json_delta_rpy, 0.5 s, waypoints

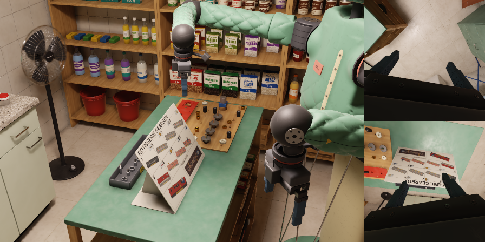R 671 -163 446, 1 0 -100, 30 95 0, 79. L 694 581 486, 0 0 -100, 0 100 0, 110. Base. Camera 1138 1199 1135, -27 -82 -50, -94 33 -3

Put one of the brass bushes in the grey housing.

{"right": {"position": {"x": -56.9, "y": -105.9, "z": -45.9}, "rotation": {"roll": 0.0, "pitch": 0.3, "yaw": -14.9}, "grip": 0.59}, "left": {"position": {"x": 0.1, "y": 0.1, "z": 0.0}}, "base": {"forward": 0.0, "left": 0.2, "turn_left": 0.0}}
